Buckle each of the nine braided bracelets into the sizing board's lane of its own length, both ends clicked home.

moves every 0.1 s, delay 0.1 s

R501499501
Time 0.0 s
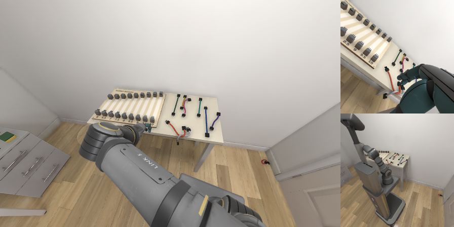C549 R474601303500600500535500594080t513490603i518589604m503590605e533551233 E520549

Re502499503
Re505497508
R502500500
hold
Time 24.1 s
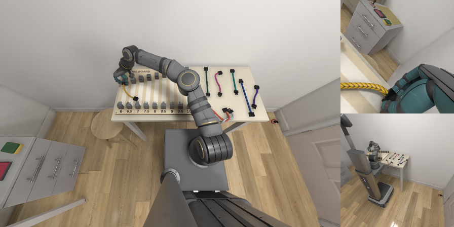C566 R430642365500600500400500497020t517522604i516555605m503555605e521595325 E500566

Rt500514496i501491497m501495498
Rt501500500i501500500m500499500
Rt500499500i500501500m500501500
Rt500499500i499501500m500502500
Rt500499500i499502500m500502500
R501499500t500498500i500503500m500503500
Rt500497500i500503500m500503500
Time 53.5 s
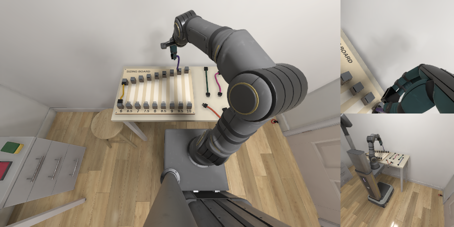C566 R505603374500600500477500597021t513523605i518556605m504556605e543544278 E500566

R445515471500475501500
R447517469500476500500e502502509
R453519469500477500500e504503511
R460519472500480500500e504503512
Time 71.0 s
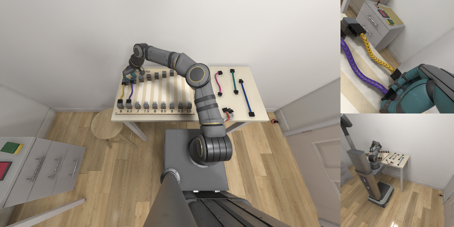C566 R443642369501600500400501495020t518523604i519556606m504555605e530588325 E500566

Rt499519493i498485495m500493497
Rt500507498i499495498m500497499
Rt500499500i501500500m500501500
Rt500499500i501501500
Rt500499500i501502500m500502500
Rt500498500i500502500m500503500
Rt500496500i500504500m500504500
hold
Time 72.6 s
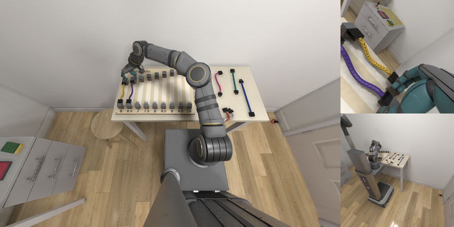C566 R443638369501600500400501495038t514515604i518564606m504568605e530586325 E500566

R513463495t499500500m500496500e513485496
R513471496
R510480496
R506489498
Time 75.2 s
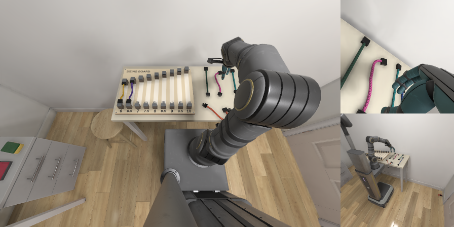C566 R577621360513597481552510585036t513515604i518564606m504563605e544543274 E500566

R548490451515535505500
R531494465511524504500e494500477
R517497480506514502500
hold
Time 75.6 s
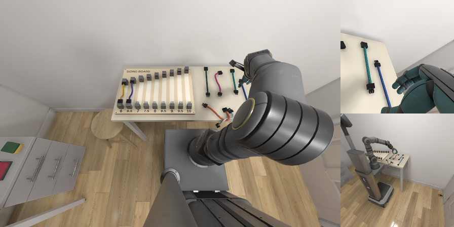C566 R596617341500600499586500552036t513515604i518564606m504563605e540543262 E500566

hold
hold
hold
hold
hold
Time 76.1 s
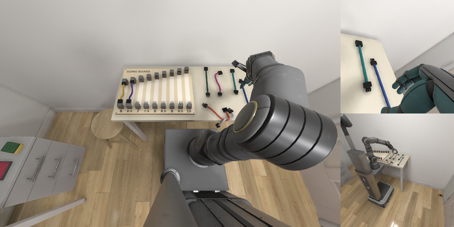C566 R597617340500600500587500549036t513515604i518564606m504563605e540543261 E500566

R500501501
hold
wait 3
B500497500
B500491500
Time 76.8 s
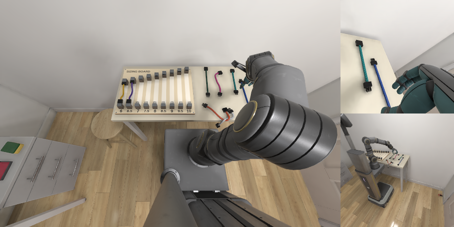C566 R597617340500600500587500549036t513515604i518564606m504563605e540543261 E500566

B499483500
B499475500
R501500500 B498468500
B498461500
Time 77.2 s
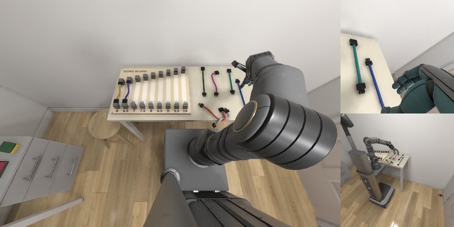C566 R598617340500600500587500549036t513515604i518564606m504563605e539543261 E500566

B498455499
B498449499
B498444500
B497438500
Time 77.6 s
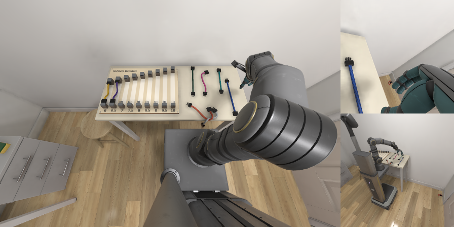C566 R597617340500600500587500549036t513515604i518564606m504563605e538543261 E500566

B497434500
B497430499
B497427499
B497425499
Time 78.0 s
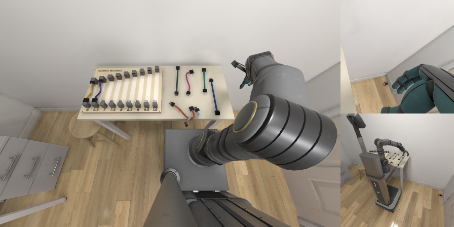C566 R597617340500600500587500549036t513515604i518564606m504563605e537543261 E500566

B496423500
B496422500
B496422500
B497423499
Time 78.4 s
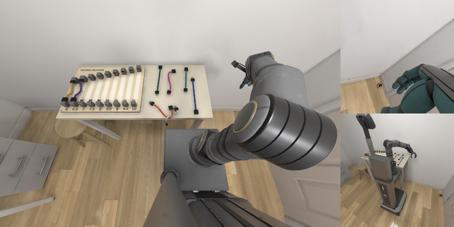C566 R597617340500600500587500549036t513515604i518564606m504563605e540543261 E500566

B497425499
B497427500
B497430500
B497433500
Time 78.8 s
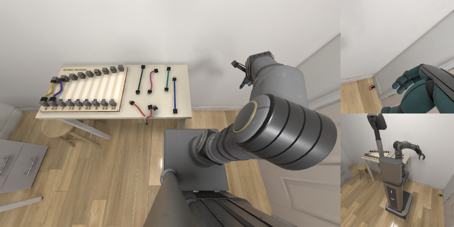C566 R597617340500600500587500549036t513515604i518564606m504563605e537543261 E500566

B497437499
B497442500
B498448500
B498454500
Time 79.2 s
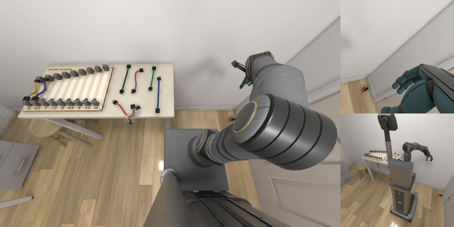C566 R597617340500600500587500549036t513515604i518564606m504563605e537543261 E500566

B498460499
B499467500
B499474500
B499482500
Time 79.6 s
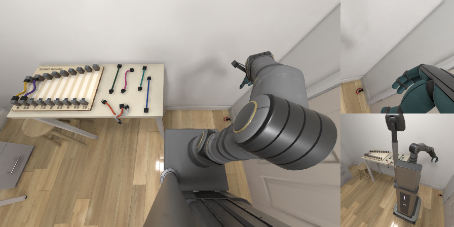C566 R597617340500600500587500549036t513515604i518564606m504563605e539543261 E500566

B499490500
B501495500
B505493500
B512486500
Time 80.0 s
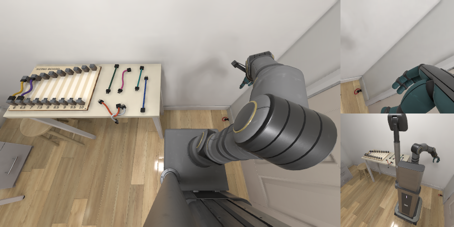C566 R597617340500600500587500549036t513515604i518564606m504563605e540543261 E500566

B519477500
B526468500
B532460500
B537454501
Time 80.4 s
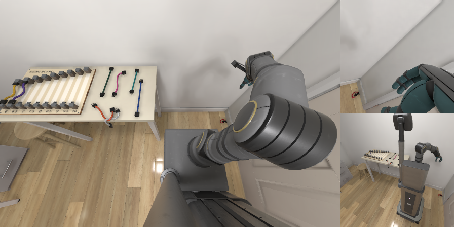C566 R597617340500600500587500549036t513515604i518564606m504563605e541543261 E500566

B541450501
B543447501
B545445500
B545444500
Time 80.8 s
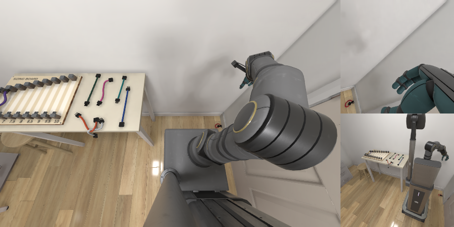C566 R597617340500600500587500549036t513515604i518564606m504563605e538543259 E500566

B544445500
B542447501
B539452501
B535457501
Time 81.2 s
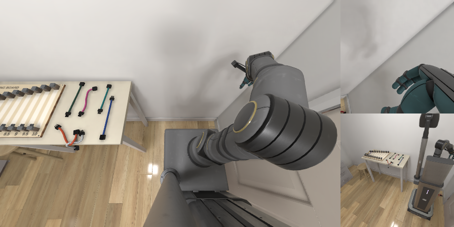C566 R597617340500600500587500549036t513515604i518564606m504563605e538543259 E500566

B529464500
B523471500
B516480500
B509489500
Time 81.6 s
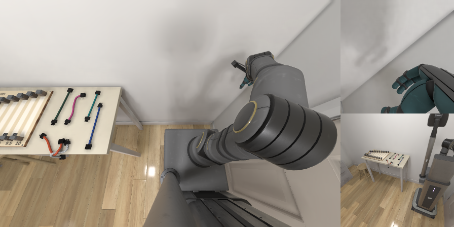C566 R597617340500600499587500549036t513515604i518564606m504563605e539543260 E500566

hold
hold
hold
hold
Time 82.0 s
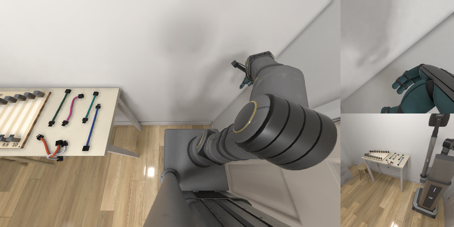C566 R597617340500600500587500549036t513515604i518564606m504563605e541543261 E500566

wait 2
R500503501
R500507501e500507500
R500511501e500512500
R501515500e500517499
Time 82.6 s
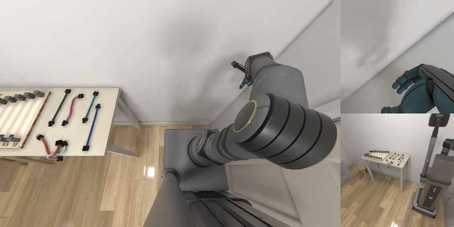C566 R597618340500600500587500549036t513515604i518564606m504563605e540542261 E500566

R501518500e500520499
R501523500e500523500
R500527501e500526500
R500530501e500527501
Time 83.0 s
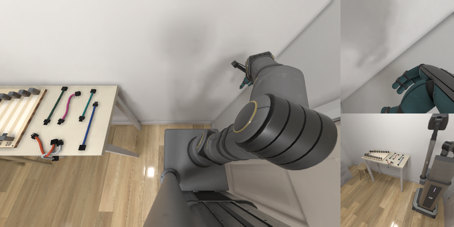C566 R597617340500600500587500549036t513515604i518564606m504563605e540541261 E500566

R500533501e501527502
R500530500e500527501
R500529500e500527501
R500526500e500527500
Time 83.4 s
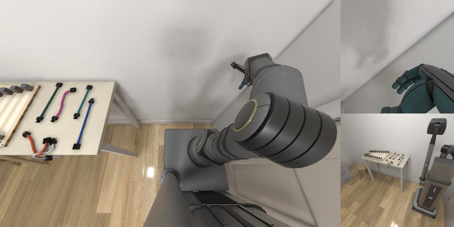C566 R597619340500600500587500549036t513515604i518564606m504563605e541543261 E500566

R500526501e500527500
R500526501e500527500
R501527501e500527500
R501528500e500527500
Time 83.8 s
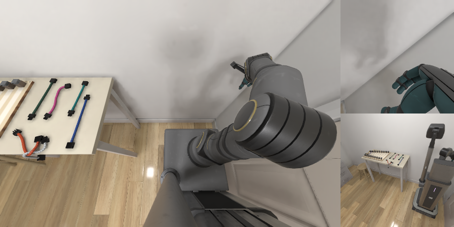C566 R597619340500600500587500549036t513515604i518564606m504563605e541541261 E500566

R501528500e500527500
R500527500e500527500
R500525501e500527500
R500526501e500527500
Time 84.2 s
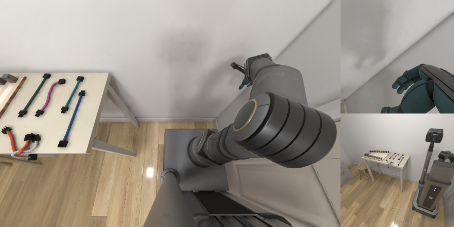C566 R597619340500600500587500549036t513515604i518564606m504563605e541543261 E500566

R500526501e500527500
R500528500e500527500
R500527500e500527500
R500527500e500527500
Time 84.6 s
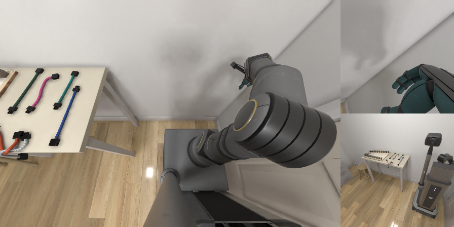C566 R597619340500600500587500549036t513515604i518564606m504563605e541541261 E500566

R501527501e500527500
R501527501e500527500
R501528501e500527500
R500527500e500527500
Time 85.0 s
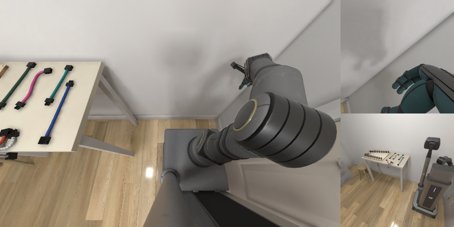C566 R597619340500600500587500549036t513515604i518564606m504563605e541541261 E500566

R500526500e500527499
R500526500e500527499
R500527500e500527500
R500526501e500527500
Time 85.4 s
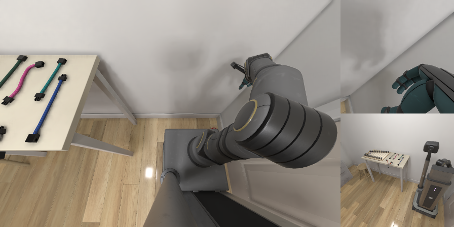C566 R597619340500600500587500549036t513515604i518564606m504563605e541543261 E500566

R500526501e500527500
R500526501e500527500
R501528500e500527500
R501527500e500527500
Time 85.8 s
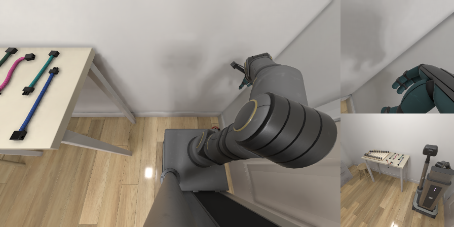C566 R597619340500600500587500549036t513515604i518564606m504563605e541541261 E500566

R500527500e500527500
R500527500e500527500
R500527500e500527500
R500527501e500527500
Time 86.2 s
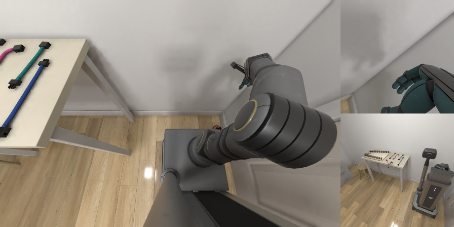C566 R597619340500600500587500549036t513515604i518564606m504563605e541541261 E500566

R500527501e500527500
R500527501e500527500
R500525500e500527500
R501523500e499526499
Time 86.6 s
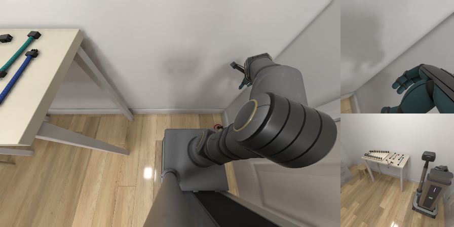C566 R597619340500600500587500549036t513515604i518564606m504563605e541541261 E500566

R501518500e499525498
R500515500e499520498
R500510501e500513499
R500506501e500506500
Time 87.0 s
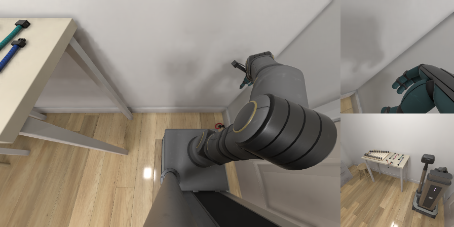C566 R597617340500600500587500549036t513515604i518564606m504563605e540543261 E500566

hold
hold
R500502500i500499499m500499500
R501506499500502500500t500501500
R502514498500505501500i500499500
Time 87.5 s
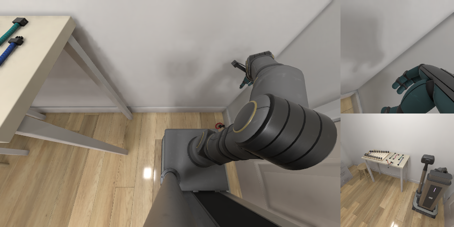C566 R597617340500600500587500549036t513515604i518564606m504563605e540543261 E500566

R505527497499511501500
R507541495499516502500
R508551494499520502500
R509557492499523503500
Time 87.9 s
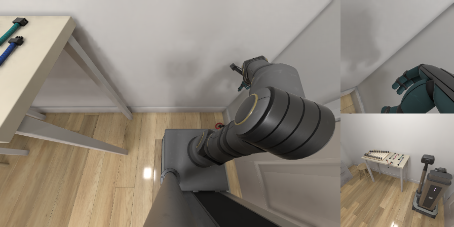C566 R598625339499600499592502540034t513516604i518563606m504563605e542543265 E500566

R509560492499524503500
R510561492499524503500
R510562492500524503500
R510562492500524503500
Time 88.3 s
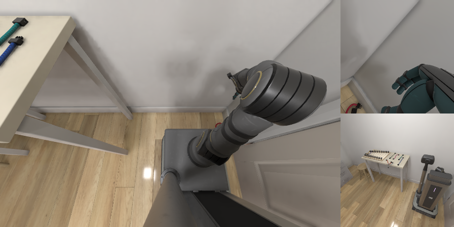C566 R601645336495600499599505513034t513516604i518563606m504563605e550545279 E500566

R510561491501524503500
R510561491501524503500
R510560491501524503500
R510561491501525503500
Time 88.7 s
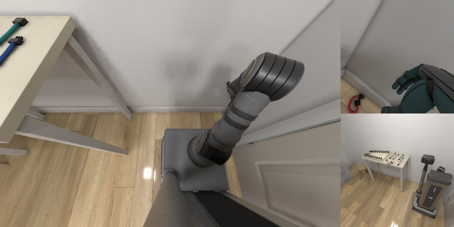C566 R604663334491600500599509489034t513516604i518563606m504563605e558553295 E500566

R510561491501525503500
R510561491501524502500e523546533
R510563491502523502500e525550528
R510565491502522502500
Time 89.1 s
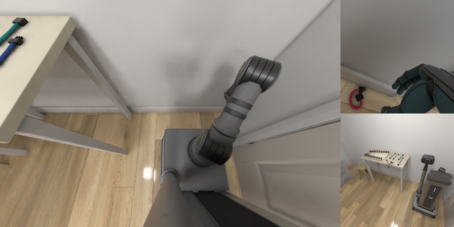C566 R608687330488599505589513457034t513516604i518563606m504563605e566567309 E500566

R511567491502520502500
R511568492502517502500
R511569492501513501500
R511568493501509501500
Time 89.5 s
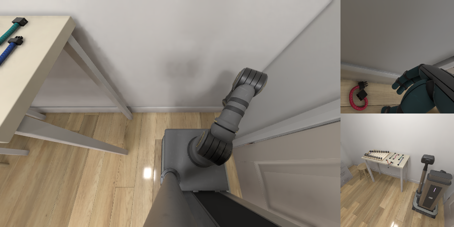C566 R611709328487599510576516437034t513516604i518563606m504563605e574586317 E500566

R510563494501506500500e512561502
R509555495
R506541496
R504528497
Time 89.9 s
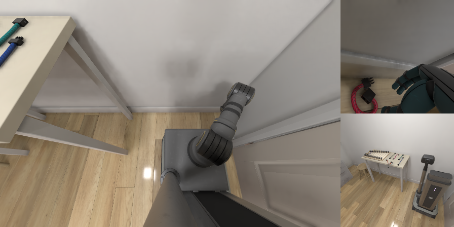C566 R615732326487598512570518431034t513516604i518563606m504563605e579608318 E500566

R502514499
hold
hold
hold
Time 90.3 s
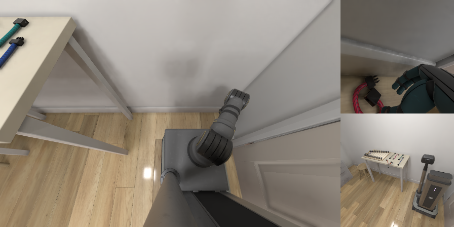C566 R616739325487598512570518431034t513516604i518563606m504563605e579616317 E500566

R502505502
R503512505499500499500
R505524507498500499500
R505531508498500498500
